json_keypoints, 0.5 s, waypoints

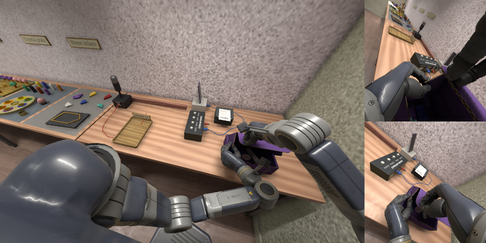R 489 -44 223, 3 1 -100, 95 30 4, 0, tips 16 44 124, 24 53 125, 6 50 125, -10 42 59, -22 41 53. L 527 6 117, 94 15 -29, 17 -99 2, 0, tips 16 -39 124, 25 -51 126, 7 -52 125, -10 -43 56, -22 -42 51. Base. Head 30 44. Camera 105 40 626, 62 36 -70, 50 -87 0
{"right": {"points": [484.8, -45.2, 343.1, 479.5, -46.6, 222.8, 498.6, -40.7, 223.5], "thumb": [15.8, 44.2, 124.1], "index": [23.8, 52.5, 125.1], "middle": [5.7, 49.6, 125.0], "ring": [-10.0, 42.2, 58.9], "little": [-21.8, 40.5, 53.5]}, "left": {"points": [413.4, -12.1, 152.5, 528.3, -3.6, 117.5, 524.9, 16.1, 117.1], "thumb": [16.3, -39.3, 124.4], "index": [25.3, -51.0, 126.0], "middle": [6.5, -51.8, 125.3], "ring": [-9.8, -42.9, 55.8], "little": [-22.1, -42.0, 51.0]}, "base": [0.0, 0.0, 0.000], "head": [0.524, 0.772]}

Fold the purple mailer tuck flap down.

{"right": {"points": [551.2, -50.2, 383.7, 537.5, -54.6, 264.1, 556.6, -48.6, 263.4], "thumb": [15.9, 52.0, 120.9], "index": [22.7, 49.3, 124.0], "middle": [5.6, 46.6, 123.0], "ring": [-10.0, 41.7, 58.2], "little": [-21.7, 41.0, 52.6]}, "left": {"points": [413.1, -12.1, 152.7, 528.0, -3.7, 117.6, 524.7, 16.0, 117.2], "thumb": [20.8, -74.5, 105.0], "index": [18.2, -32.4, 117.4], "middle": [5.2, -42.4, 120.9], "ring": [-9.9, -43.1, 55.4], "little": [-21.8, -42.0, 51.2]}, "base": [-0.1, -0.1, 0.000]}
